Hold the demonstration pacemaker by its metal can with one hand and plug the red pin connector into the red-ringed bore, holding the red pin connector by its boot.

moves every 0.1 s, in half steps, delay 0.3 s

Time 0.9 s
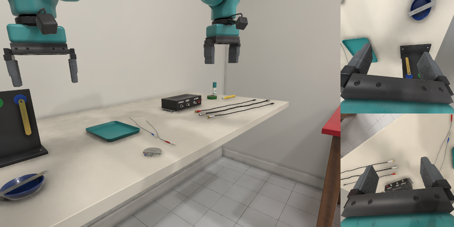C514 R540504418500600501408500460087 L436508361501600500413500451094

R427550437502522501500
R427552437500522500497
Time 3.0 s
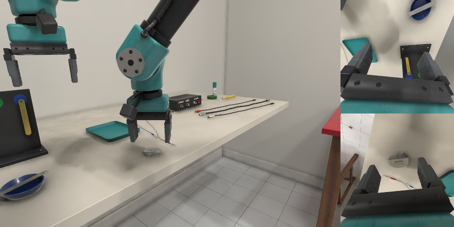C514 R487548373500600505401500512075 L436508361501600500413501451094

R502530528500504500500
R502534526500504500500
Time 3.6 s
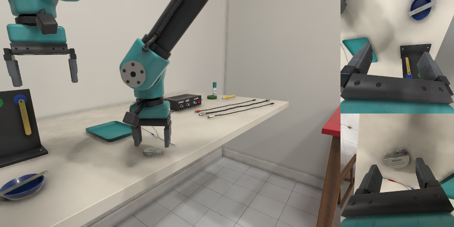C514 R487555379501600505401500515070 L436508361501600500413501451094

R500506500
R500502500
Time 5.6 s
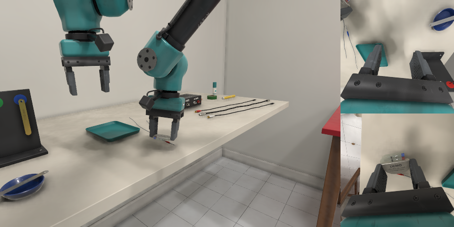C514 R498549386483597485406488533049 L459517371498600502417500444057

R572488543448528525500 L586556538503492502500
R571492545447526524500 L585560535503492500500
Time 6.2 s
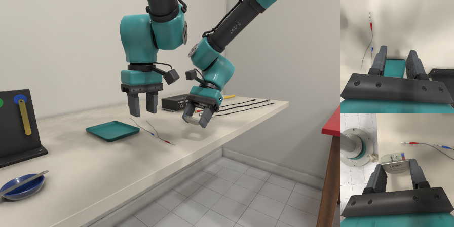C514 R520545399449570450425493566049 L487535383497600504422500437041

L541536519502496501500
R505502503 L528524512503498500500
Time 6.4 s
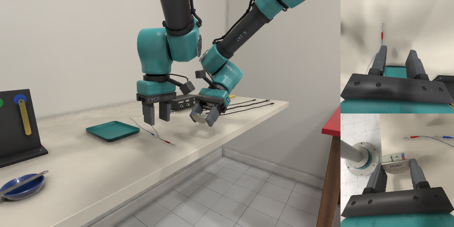C514 R525545402443561445429498570049 L495542387496600504424500435041

L511510505
L504504501
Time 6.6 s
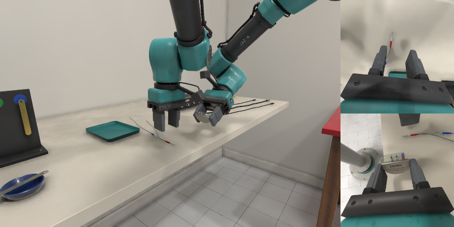C514 R526545403441557443430499572049 L500546389495600504425499434041

hold
hold
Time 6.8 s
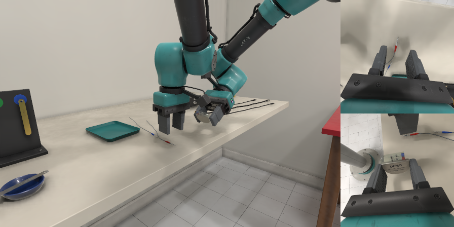C514 R526545403441558443430499571049 L501548389495600505425500434041

hold
L494506505500500500495
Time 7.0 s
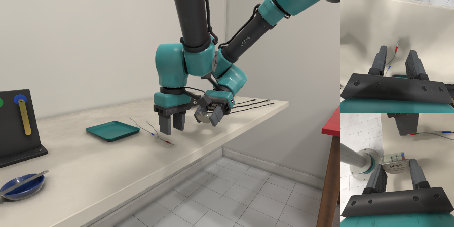C514 R526545403441558443430499571049 L502548389496600505425500434041

L486512512500500500485
L481522521
L477528526500500500491
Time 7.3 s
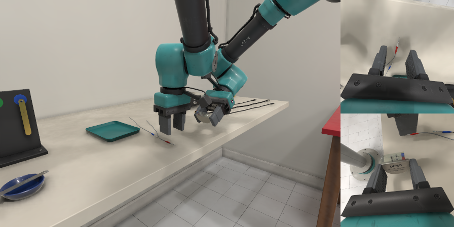C514 R526545403441558443430499571049 L501548389496600505425500434041

L477532526
L482532519
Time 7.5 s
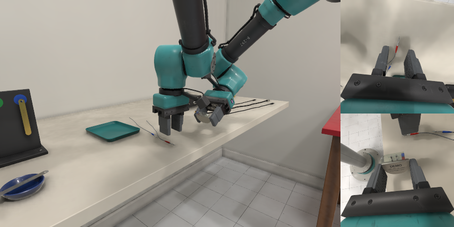C514 R526545403441558443430499571049 L500549391496600505425500434026

L489530509
L498524503
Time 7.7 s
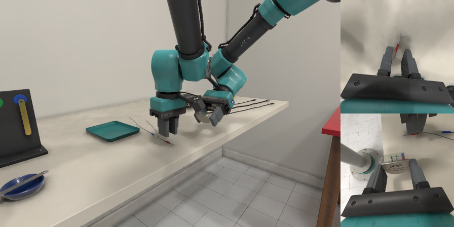C514 R526545403441558443430499571049 L497553394496600505425500434020

L500512503
L499508502
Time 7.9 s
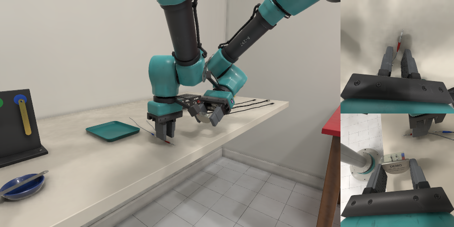C514 R526545403441558443430499571049 L495556396496600505425500434020

hold
R500500500
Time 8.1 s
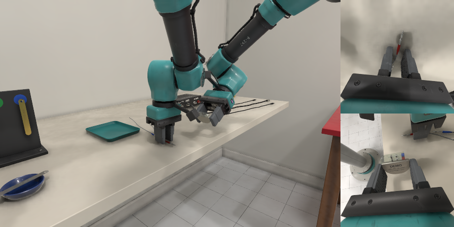C514 R526545403441558443430499571049 L495558396496600505425500434020

hold
hold
L502504501502500501492
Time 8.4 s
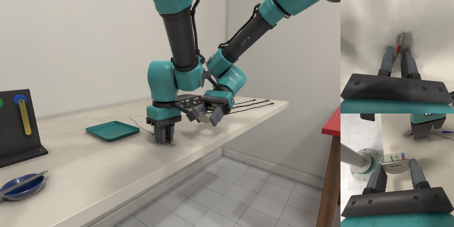C514 R526545403441558443430499571049 L495558396496600505425500434020

L502500501502500501479
hold
hold
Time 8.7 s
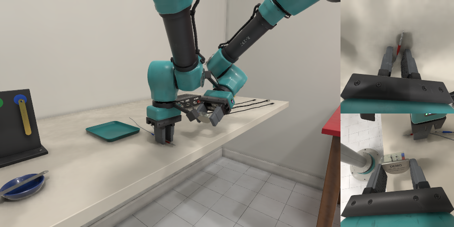C514 R526545403441558443430499571049 L495558396496600505425500434016

hold
hold
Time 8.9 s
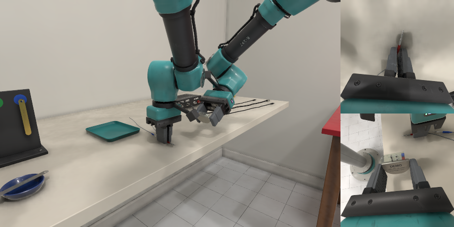C514 R526545403441558443430499571049 L495558396496600505425500434004

R498500499 L500494500
R495500497498500499500 L500486503501500498500
R492500494 L500476507506500495500
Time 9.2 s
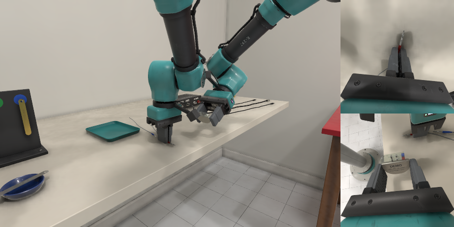C514 R526545403441558443430499571049 L495558396496600505425500434003

R487500494 L502466511514500488500
R486500492 L502456518523498477500
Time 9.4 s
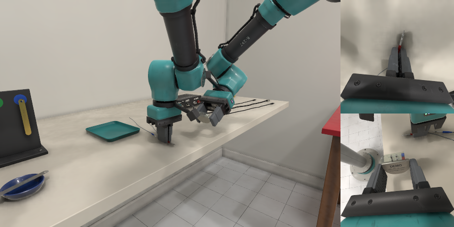C514 R526545403442558443430500571049 L496557396496600506425501434003

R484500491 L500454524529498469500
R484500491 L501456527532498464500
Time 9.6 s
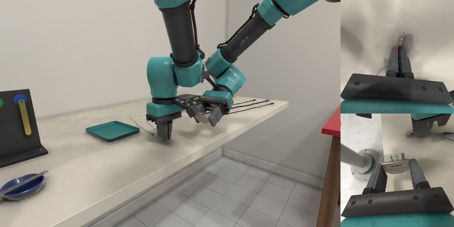C514 R524545402442558443430500571049 L496553398500599511425507434003

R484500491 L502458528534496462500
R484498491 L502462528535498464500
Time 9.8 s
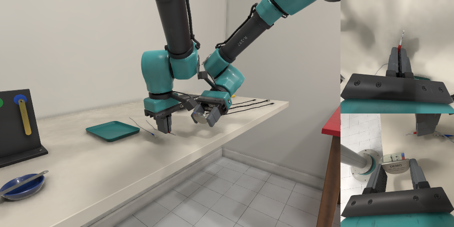C514 R523545401442558443430500571049 L496548400511597521428522435003

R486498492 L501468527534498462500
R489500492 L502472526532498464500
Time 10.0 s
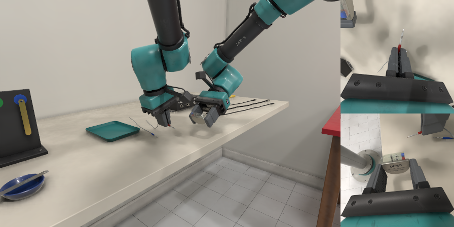C514 R521545400442558443430500571049 L496543403524591533433540438003

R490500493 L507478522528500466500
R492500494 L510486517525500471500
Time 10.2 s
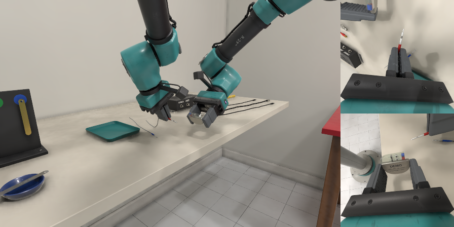C514 R519545399442558443430500571049 L496540406535582545440556443003

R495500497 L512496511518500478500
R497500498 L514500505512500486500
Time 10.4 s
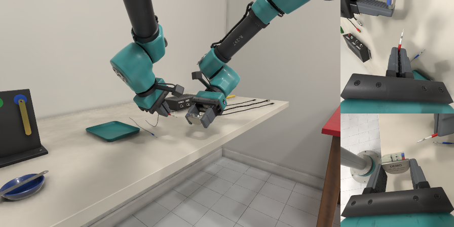C514 R518545398442558443430500571049 L497537409544572553448569450003

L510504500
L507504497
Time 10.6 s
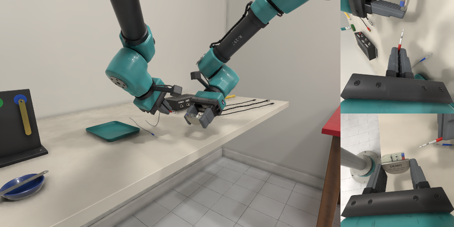C514 R518545398442558443430500571049 L498537410549564559454576455003

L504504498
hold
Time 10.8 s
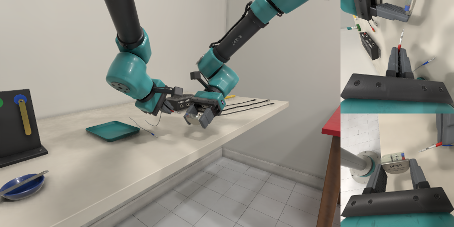C514 R517545398442558443430500571049 L499537410551562560456579457003

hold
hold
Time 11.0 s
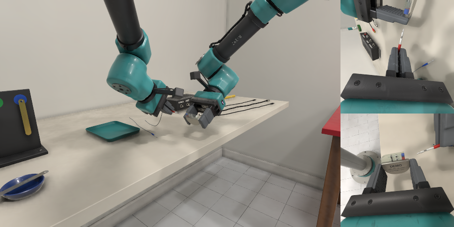C514 R517545398442558443430500571049 L500537410551562560456579457003

L506502499498506496500
L511504498495510494500
L514508498491514491500
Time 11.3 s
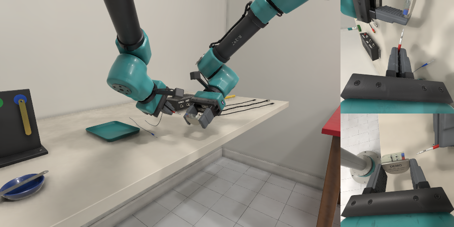C514 R517545398442558443430500571049 L500537410551562560456579457003

L517508497490518490500
L514508498491516491500
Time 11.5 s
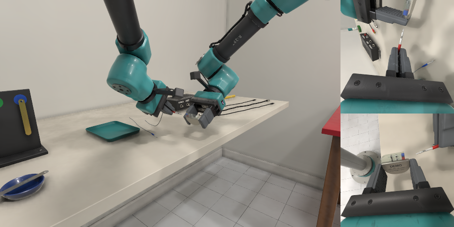C514 R517545398442558443430500571049 L501538410554561558456579457003

L512506496493512493500
L507504497
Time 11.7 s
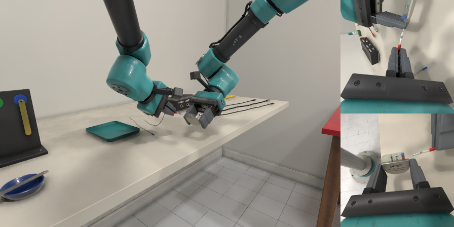C514 R517545398442558443430500571049 L502539409559561552456579457003

L502500501498502499500
hold
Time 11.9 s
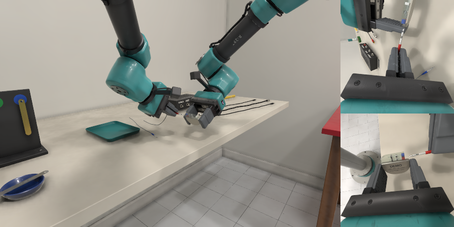C514 R517545398442558443430500571049 L504539409563561547456579457003

hold
hold
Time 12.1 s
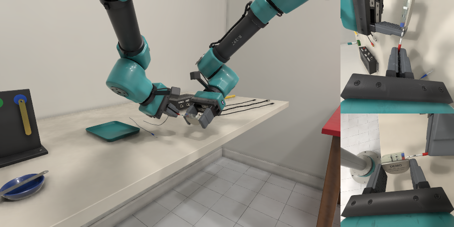C514 R517545398442558443430500571049 L504539409565561545457579457003

L501500498
L504500498
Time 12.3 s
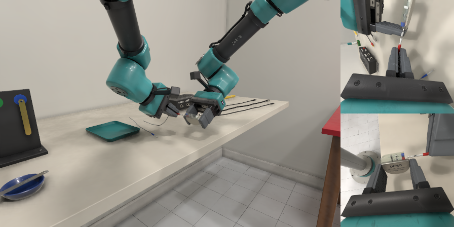C514 R517545398442558443430500571049 L504539409565561545456579456003

L506500499
L505498496
L507498493
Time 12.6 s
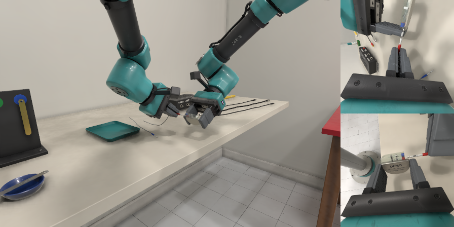C514 R517545398442558443430500571049 L505540409565561545456579456003

L510500490
L512500489
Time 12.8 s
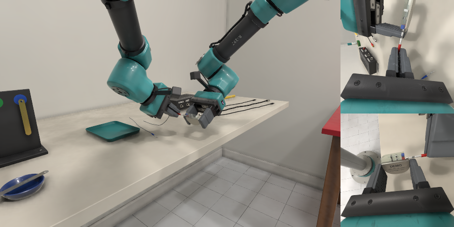C514 R517545398442558443430500571049 L505539408565561545456579456003

L514500488
L515500486
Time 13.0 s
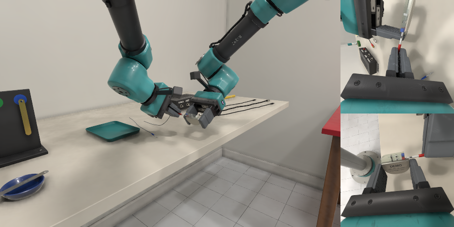C514 R517545398442558443430500571049 L506539407565561545456579456003

L516500484
L516500484
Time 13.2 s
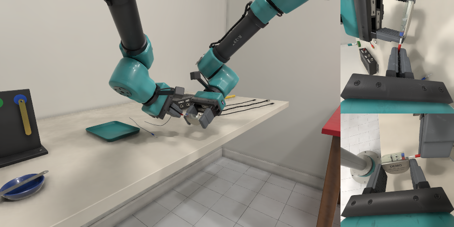C514 R518545398442557442430500571049 L507539406565561545456579456003

L518502485
L514502488
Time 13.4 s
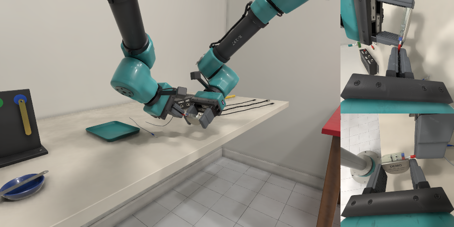C514 R518545398442557442429500571049 L509539405564561546456579456003

hold
L507500497
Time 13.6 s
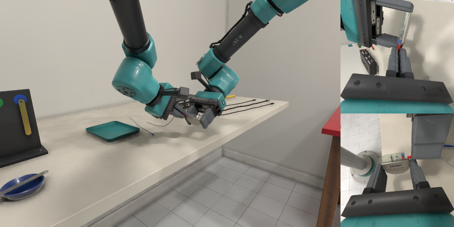C514 R518545398442557442429500571049 L510539404565561546456579456003

L503500500
L500500503
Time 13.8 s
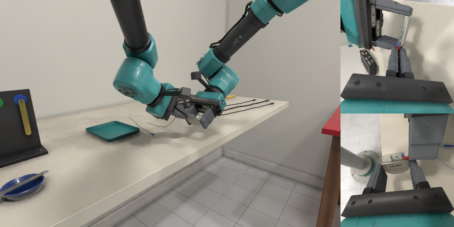C514 R518545397442557442429500570049 L510539403564561546456579456003

L497502505
hold
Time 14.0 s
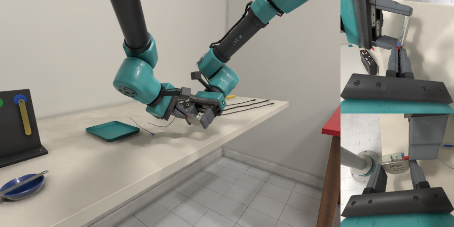C514 R518545398442557442429500571049 L510539403564561546456579456003

hold
hold
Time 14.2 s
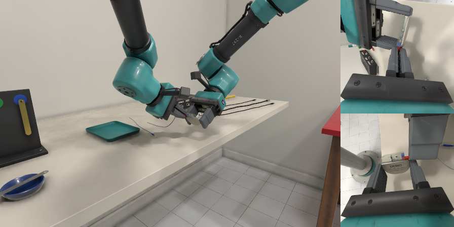C514 R518545398442558442430500571049 L510539404565561545456579456003

L499500502500500500513
hold
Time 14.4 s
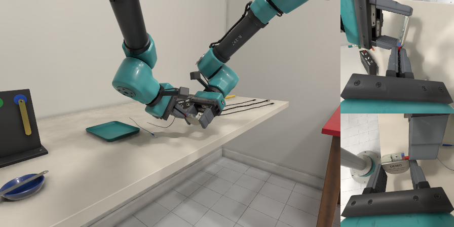C514 R517545398442558443430500571049 L510539404565561545456579456003

hold
hold
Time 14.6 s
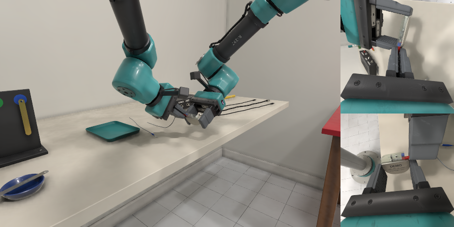C514 R517545398442558443430500571049 L510539404565561545456579456009

hold
L497496498
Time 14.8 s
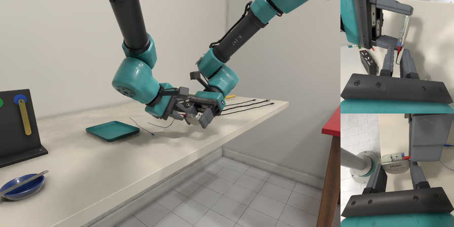C514 R517545398442558443430500571049 L510539404565561545456579456016

R500500500502500501500 L490490493
R495500497506498499500 L479484485
R487500494512496496500 L469478478498500503500
R476500486523490492500 L453472470497502508500
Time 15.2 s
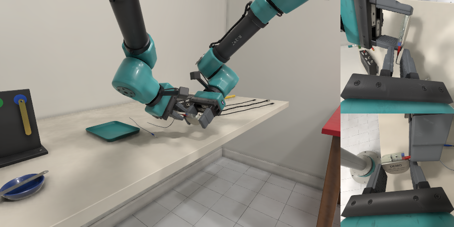C514 R517545398442558443430500571049 L509539404565561545456579456016

R466500479534486487500 L440468460495502511500
R455502471543482484500 L426468453492502514500
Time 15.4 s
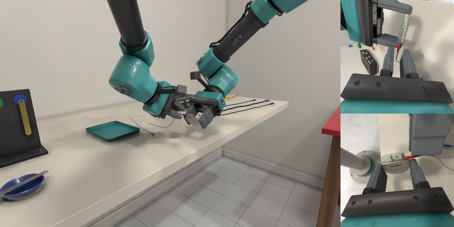C514 R517545398443560444429499571049 L506537402565561545456579456016

R449504469550476481500 L417468447490504518506
R445510467552474478500 L411468445489504519500
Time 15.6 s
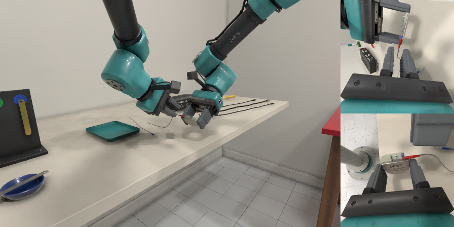C514 R514545396447567448426494567049 L501534398563564544453576456016

R445512467550472474500 L410470444489504519514
R445516467549470471500 L409472441489504519500
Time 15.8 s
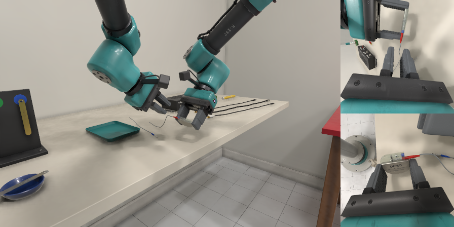C514 R509545392455578456421488560049 L492530393560569541449572454016

R445520467548470470500 L409474441489504519510
R450522470542472471500 L408474443489504519500
